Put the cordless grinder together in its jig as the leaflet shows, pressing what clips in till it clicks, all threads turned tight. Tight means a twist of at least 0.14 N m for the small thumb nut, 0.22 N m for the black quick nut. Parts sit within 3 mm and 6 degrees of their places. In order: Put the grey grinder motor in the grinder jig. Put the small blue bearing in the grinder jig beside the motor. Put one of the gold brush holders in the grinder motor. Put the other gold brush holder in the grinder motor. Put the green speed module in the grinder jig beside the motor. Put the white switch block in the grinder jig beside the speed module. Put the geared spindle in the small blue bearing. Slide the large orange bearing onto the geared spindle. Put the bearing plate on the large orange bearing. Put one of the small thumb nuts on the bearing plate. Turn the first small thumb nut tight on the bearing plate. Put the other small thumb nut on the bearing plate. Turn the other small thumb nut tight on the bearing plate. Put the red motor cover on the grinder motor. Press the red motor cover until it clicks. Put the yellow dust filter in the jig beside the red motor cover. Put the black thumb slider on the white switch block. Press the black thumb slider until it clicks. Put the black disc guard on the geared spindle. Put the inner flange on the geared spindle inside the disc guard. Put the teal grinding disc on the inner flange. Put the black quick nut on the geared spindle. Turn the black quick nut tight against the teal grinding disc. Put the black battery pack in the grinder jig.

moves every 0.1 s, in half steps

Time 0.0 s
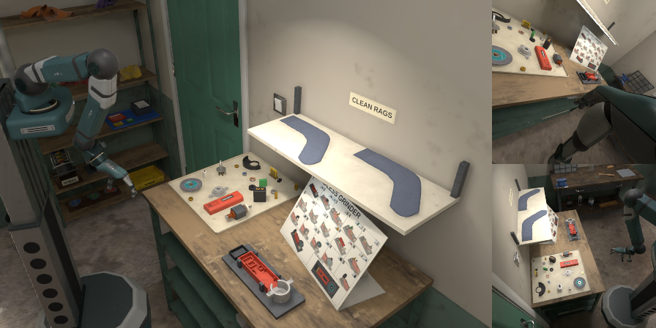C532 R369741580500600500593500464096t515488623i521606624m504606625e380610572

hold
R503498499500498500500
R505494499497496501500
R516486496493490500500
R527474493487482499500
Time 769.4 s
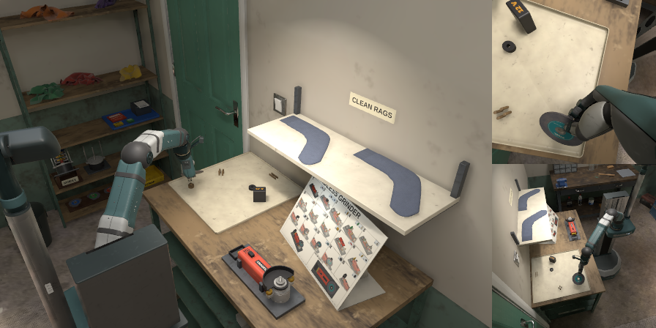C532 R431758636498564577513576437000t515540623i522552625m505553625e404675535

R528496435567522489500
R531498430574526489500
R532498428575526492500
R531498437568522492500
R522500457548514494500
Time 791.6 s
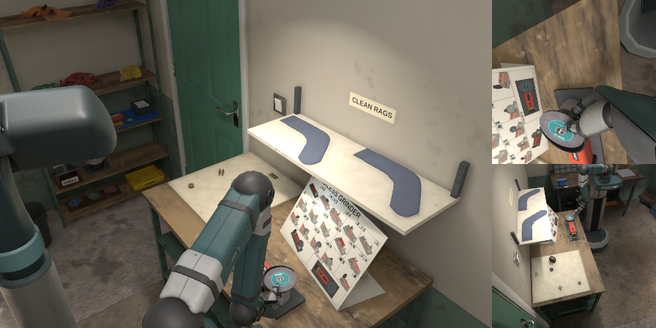C532 R516762473536504593511599491000t515541625i521555625m504555625e497645442

hold
hold
hold
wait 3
Rt500505498i500496499m500498499
Rt500502500i500499500m500499500
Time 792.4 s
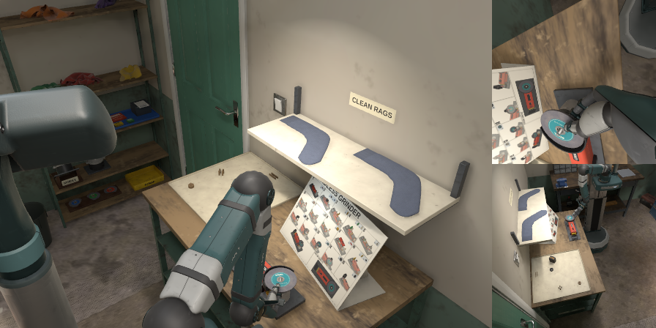C532 R516762473536504593511599491000t515541625i521555625m504554625e498645442

Rt500499500i500501500m500501500
Rt500497500i500503500m500504500
Rt500495500i500505500m500506500
Rt500491499i500508499m500506500
Rt500494500i500505500
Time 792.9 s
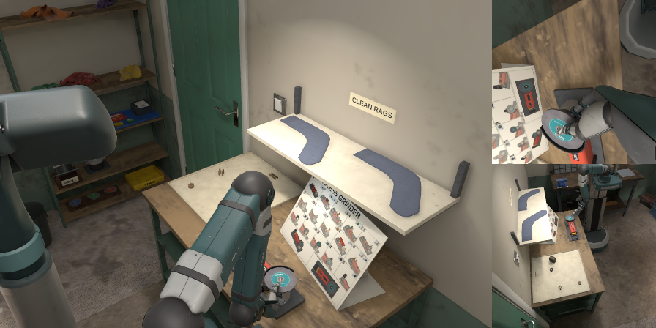C532 R516762473536504593511599491010t515535625i521561625m504560625e498645442

Rt500497499i500501500
hold
R499500495
R496500491500500500500
R493500484
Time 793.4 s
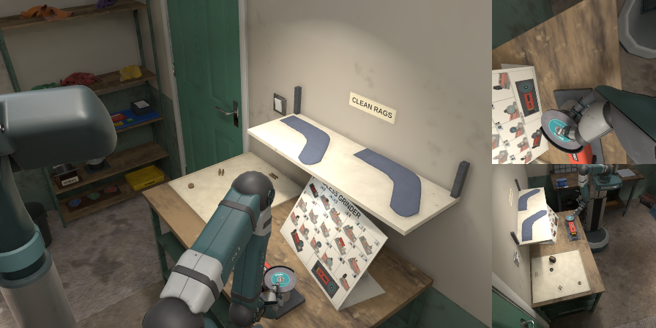C532 R516762472537504593511599491014t515533624i521562625m504561625e498645442

R492500479
R491496476
R491490476
R493476481
R497466489
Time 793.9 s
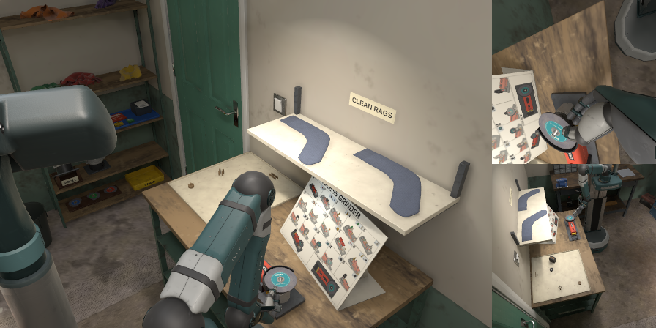C532 R513760466537505593511599491014t515532624i521562625m504562625e498644442

R499470495
R499480497502500501500
hold
R500496500500500500500
hold
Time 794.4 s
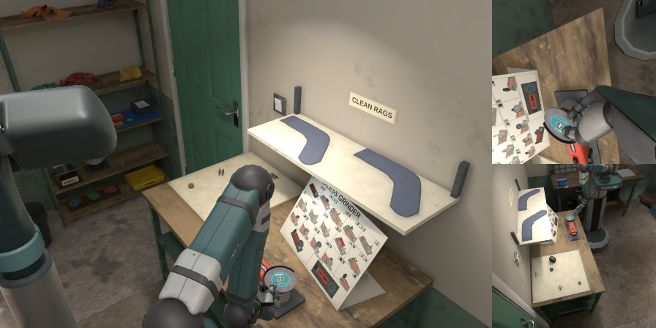C532 R513755466537504593511599491014t515532624i521562625m504562625e497639440

hold
hold
R502494501
R501484503499498497500
R497474510497492493500
R492470516493486489500
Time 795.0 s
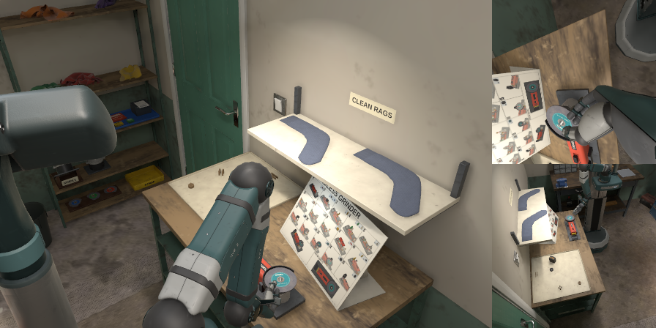C532 R513752466535504593513599490014t515532624i521562625m504562625e496636439

R491478527490480482500
R490488532486474477500
R490496536484472476500
R490498536486472477500
R488498535486472477500
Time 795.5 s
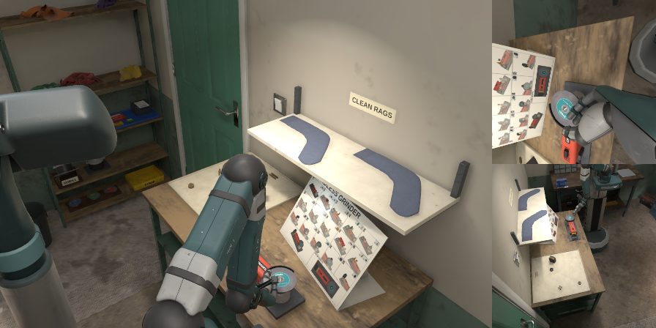C532 R510750474516511598533593484014t515532624i521562625m504562625e493630438

R488498535487472476500
R487498537487472476500
R488498535486472477500
R487496537486472477500
R487496537487472476500
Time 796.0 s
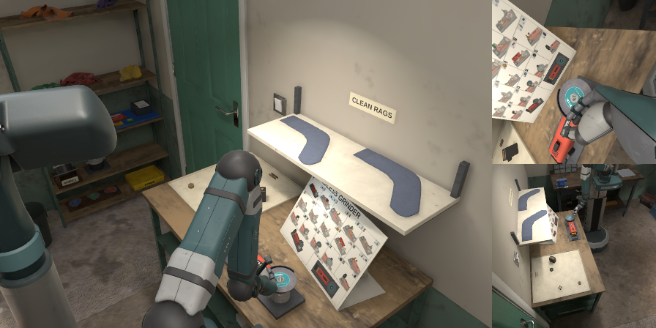C532 R507749483497521598554583484014t515532624i521562625m504562625e490628438

R487496537487472476500
R487498537487472476500
R487496537488472477500
R487498537488472477500
R487498537487472478500
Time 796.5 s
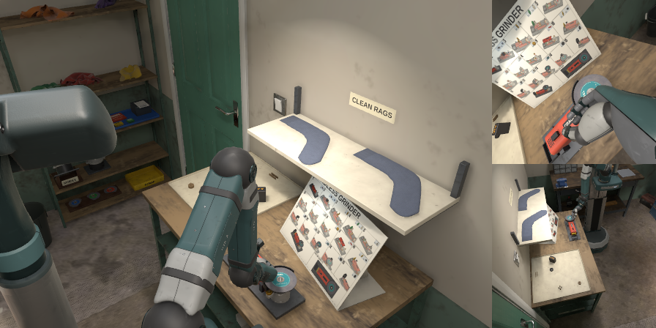C532 R502749493477536591575566492014t515532624i521562625m504562625e487626438

R487498537486470477500
R487496537488470477500
R486496538488470477500
R486496538488470477500
R486496538488470477500
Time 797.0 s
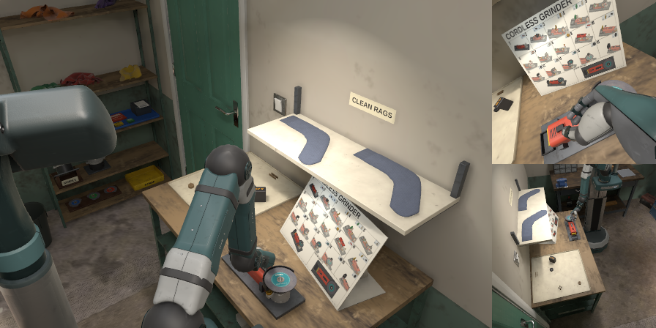C532 R499749502464552578587549507014t515532624i521562625m504562625e484624438

R486496538490470478500
R486498538490470478500
R484498537490470478500
R484498537490470478500
R484496537490470478500
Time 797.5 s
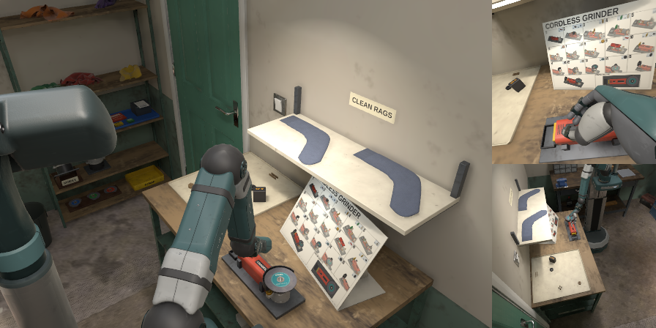C532 R495749510458565563591534525014t515532624i521562625m504562625e482625439

R486496538490470478500
R484496537490470478500
R484496537492470479500
R484498537492470479500
R483498539492470479500
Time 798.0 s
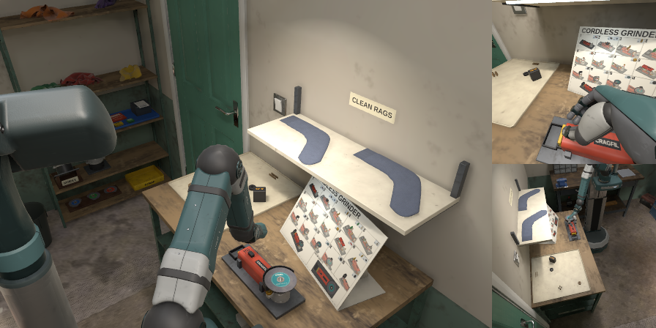C532 R491749520458579544585519549014t515532624i521562625m504562625e479626441

R483498539492468479500
R483496539492468479500
R484496537492468479500
R483498536492468479500
R483500536492468479500
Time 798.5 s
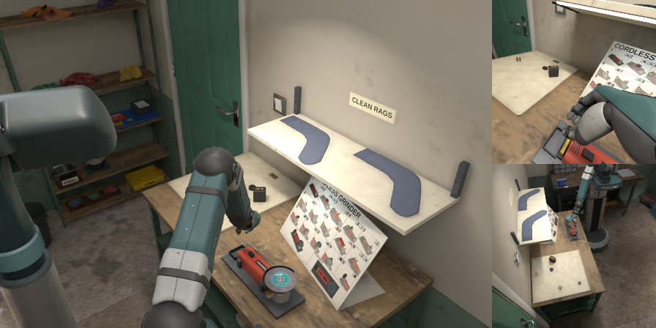C532 R487749529464590526571508570014t515532624i521562625m504562625e477629443

R482498538495468478500
R483496536495468478500
R483498536494468480500
R482502538494468480500
R483512536494468480500
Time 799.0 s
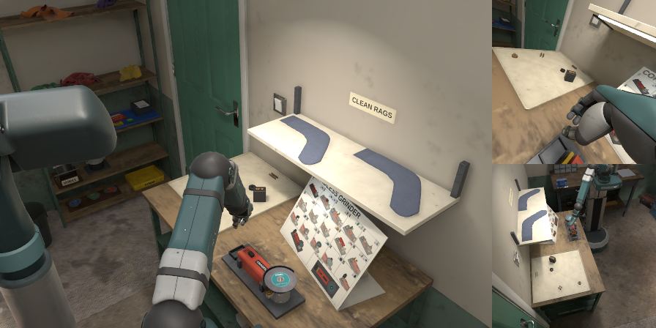C532 R484749538477597512549501587014t515532624i521562625m504562625e474634446

R483536532495472481500
R486558527495476485500
R490578517497484489500
R495582509
R499562502
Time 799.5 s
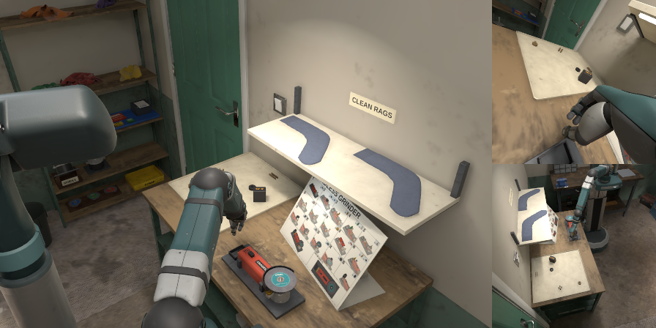C532 R481762543487599504533500594014t515532624i521562625m504562625e473649452

R500536500
hold
R500504500500500500500
R500500500
hold
hold
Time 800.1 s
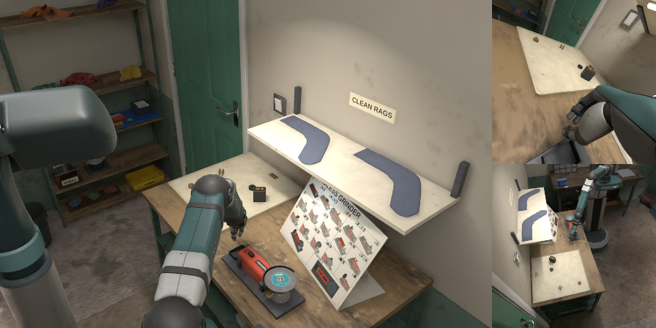C532 R481769544487599505533500594014t515532624i521562625m504562625e473653453

Rt500495502i500506502m501497498
Rt500482503i499521503m501486485
Rt500467501i496535500m502482468
Rt500463497i495536496m502488459
Rt500471496m501496469
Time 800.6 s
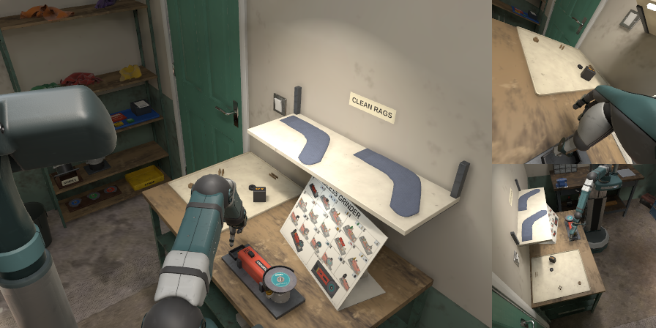C532 R481769544487599505533500594058t515498625i517599626m506543587e473653453

Rm500499484
Ri499504499m500498493
Rm500500495
hold
hold
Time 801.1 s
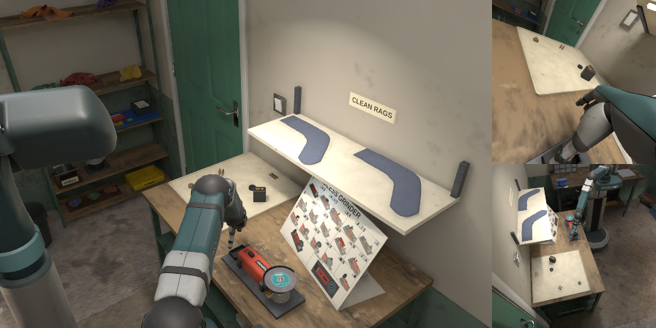C532 R481769544487599505533500594073t515487623i515606624m506543575e473653453

B504500500
B511500500
B519500500
B527500500
B535500501
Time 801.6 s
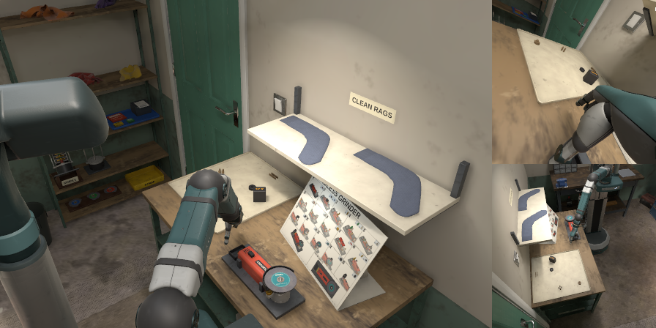C532 R476769551487599505533500594073t515487623i515606624m506544574e469653458

B542500501
B549500501
B555500501
B561500502
B565500502
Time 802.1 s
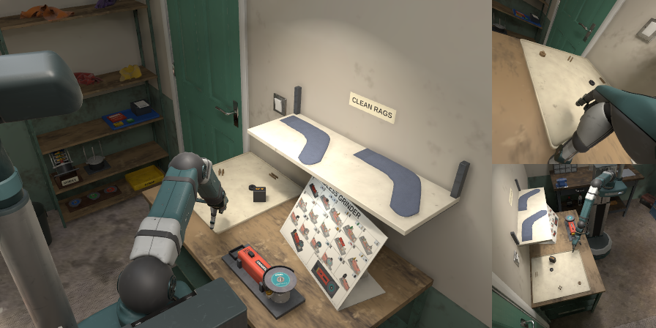C532 R460769573487599505533500595073t515487623i515606624m506544574e454653479

B569500502
B572500501
B575500502
B576500502
B577500502
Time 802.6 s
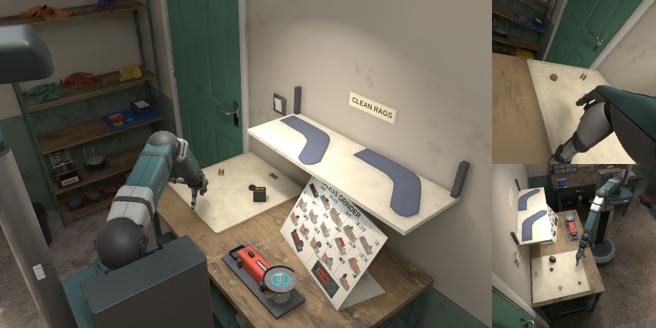C532 R438769604487599504532500595073t515487623i515606624m506544574e433653510

B576500501
B574500502
B572500502
B569500502
B565500501
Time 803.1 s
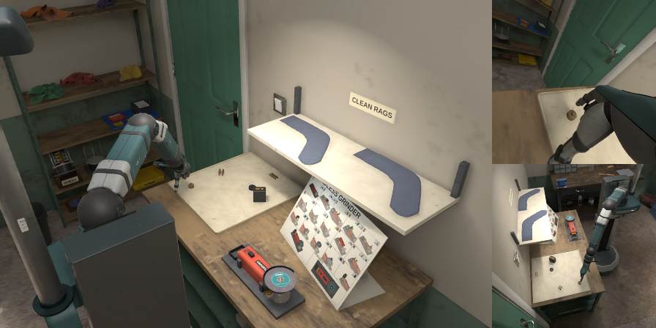C532 R416769635487599504532500595073t515487623i515606624m506544574e411653541

B561500501
B556500501
B549500501
B542500501
B535500501
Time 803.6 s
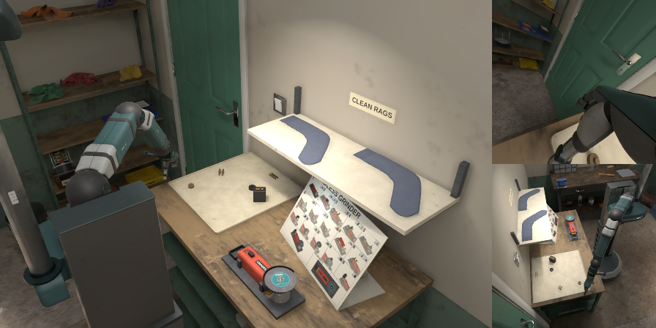C532 R401769656487599504531500595073t515487623i515606624m506544574e395653563

B528500501
B519500501
B511500500
B504500497
B501500488
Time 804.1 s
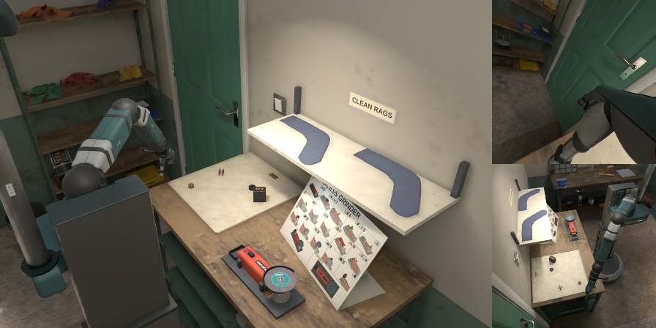C532 R397769662487599504531500595073t515487623i515606624m506544574e390653571

B500500474
R502500501 B500500458
R503500499 B500500445
R503500499 B500500434
R503500499 B500500427
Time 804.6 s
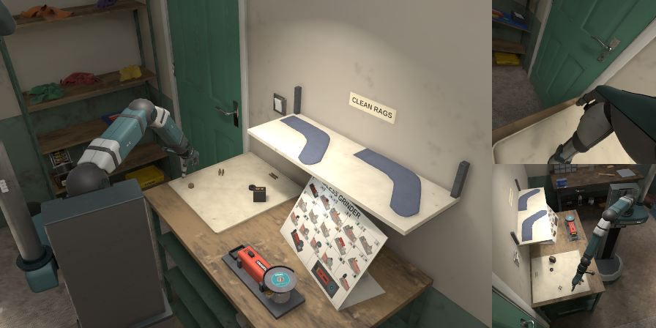C532 R430769657488599507548500588073t515487623i515606624m506544574e405653569

B500500423
B500500423
B500500426
B499500432
B500500442
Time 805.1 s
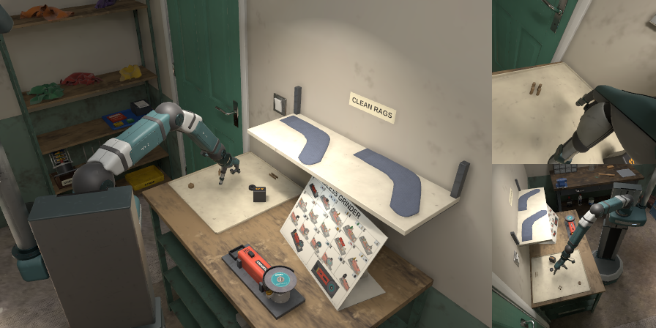C532 R472769642490599509567500574073t515487623i515606624m506544574e429653561

B500500454
R497498501 B500500468
B500500484
R497498501
hold
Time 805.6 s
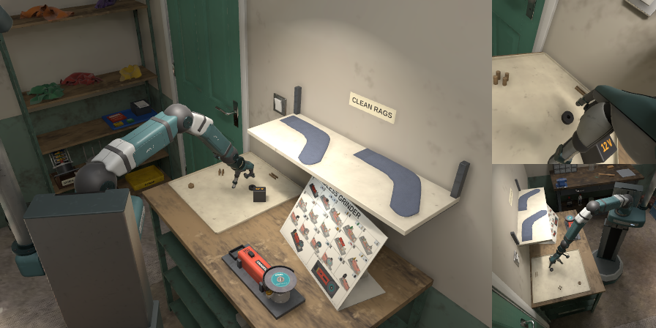C532 R488768633491599510574500567073t515487623i515606624m506544574e437653557

hold
hold
R503500502t500503501i500498501
R508504507t500512502i500488502
R519508514500502500500
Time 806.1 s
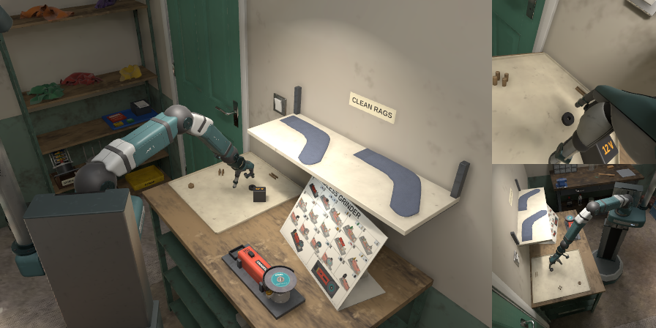C532 R488769634491599510574500567062t515494625i515598626m506544574e437654557

R531514521t500513500i500486500
R540514527500502500500t500510500i500489500
R538516526t500509500i500489500
R528510519t500512500i500489500
R514506511t500505500i500495500m500500499
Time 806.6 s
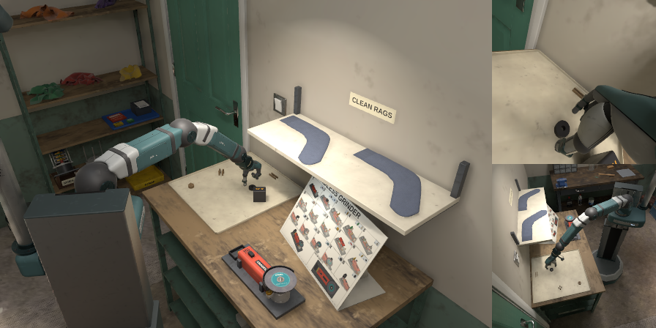C532 R496772639491599510575501566039t515509625i515582626m506544574e439667557

Rt501521497i501481497m500500497
Rt500502500i500498500m501500500
Rt500501500m500500501
hold
hold
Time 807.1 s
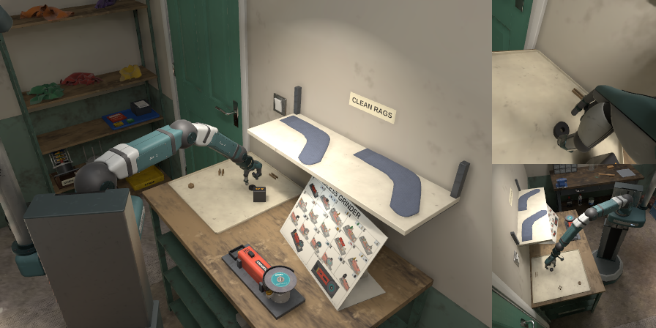C532 R497772640491599510575500566030t515516624i515577625m506544574e439668557

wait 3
R500500500500502500500
hold
R500504500
R500510500500500500500
R500522500
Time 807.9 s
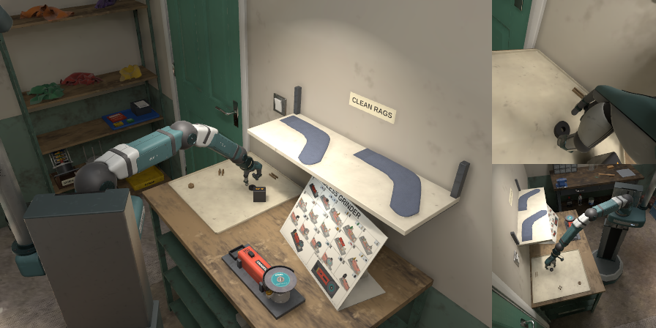C532 R497774640491599510575500566030t515516624i515577625m506544574e439669557

R500530500
R501536498
R500532500
R500524500
R500512500
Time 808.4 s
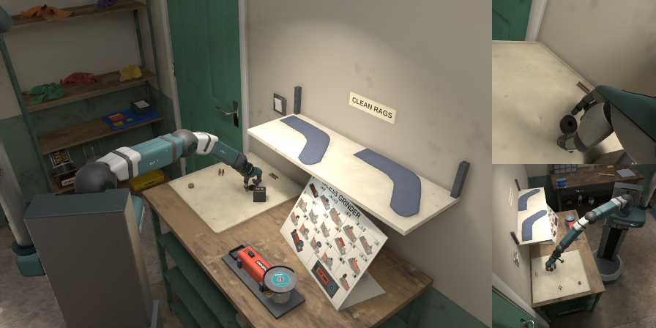C532 R497781640491599510575500566030t515516624i515577625m506544574e439677557

R500504500
hold
Rt500505500i500495500
hold
Rt500505500i500495500
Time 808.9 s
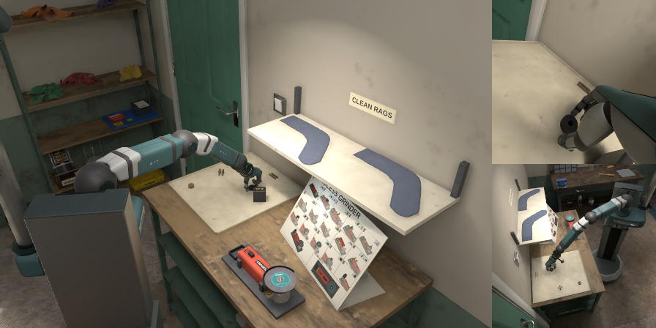C532 R497781640491599510575500566026t515518625i515574625m506544574e439677557

Rt500505500i500495500
Rt500505500i500495500
Rt500505500i500495500
Rt500506500i500495500
Rt500506500i500494500
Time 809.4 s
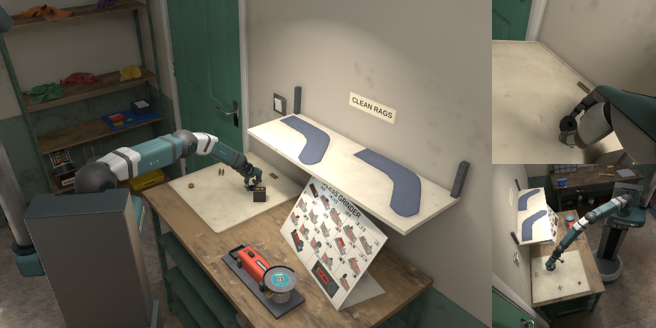C532 R497781640491599510575500566018t515523625i516568626m506544574e439677557

Rt500506500i500497500
Rt500504499i500497499
Rt500508498i500493498m500500498
Rt501509497i501491497m500500497
Rt500510498i501490498m500500497
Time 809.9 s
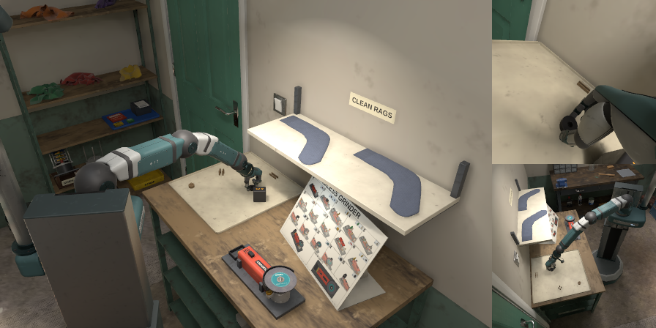C532 R497781640491599510575500566016t515524625i515566625m506544573e439677557

Ri501491498m500500497
R500498500m500500497
R500490500m500500497
R498476496
R490454485m500500497
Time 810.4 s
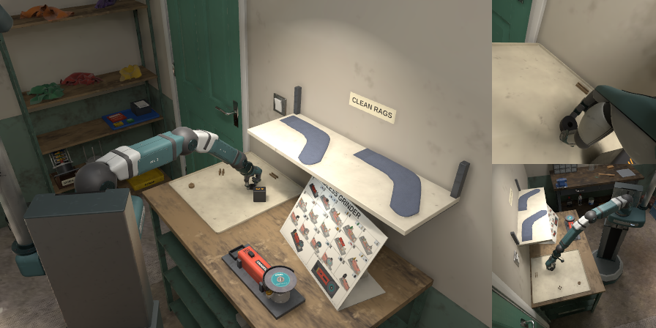C532 R497778639491599511575500566016t515524625i515566626m506544568e439674557

R476450467
R456460441
R439478419500502500500m500500497
R432486407
R433490403
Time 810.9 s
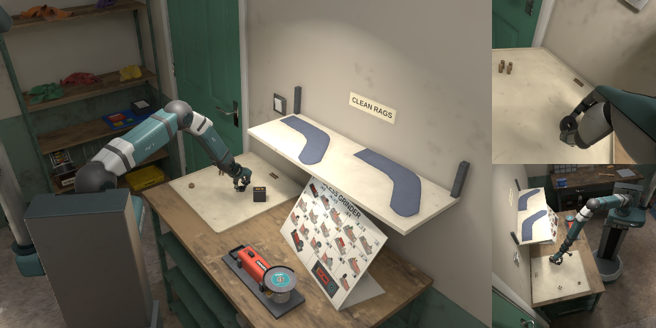C532 R486771624491599512576499565016t515524625i515566626m506544564e438649555

R439492400499502502500m500501498
R453492396499506502500
R470490391499510502500
R491488387499514502500
R512486388499516502500
